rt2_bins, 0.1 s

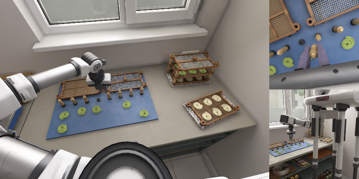R 699 82 885, 20 -3 -98, -13 -99 0, 17. Base. Head -10 50. Camera 245 -14 1401, 63 -11 -77, -18 -98 0

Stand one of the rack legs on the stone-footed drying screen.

0 123 110 129 128 128 124 226 128 128 128 128 128
